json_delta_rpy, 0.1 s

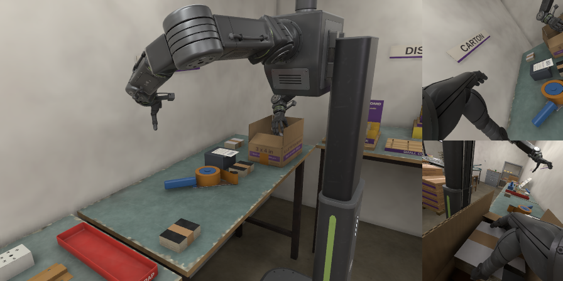R 247 -374 133, -44 9 -89, 3 100 9, 81, tips 15 -13 102, 22 82 106, 1 95 104, -13 95 99, -24 85 88. L 434 312 330, 22 -26 -94, -60 72 -35, 81, tips 12 29 91, 18 -107 92, 3 -108 94, -11 -108 90, -25 -103 72. Base. Camera -259 926 531, 58 -76 -30, -80 -59 -4

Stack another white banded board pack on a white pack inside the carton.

{"right": {"position": {"x": -1.0, "y": 6.2, "z": -8.5}, "rotation": {"roll": 0.5, "pitch": 0.4, "yaw": 0.5}, "grip": 0.92}}
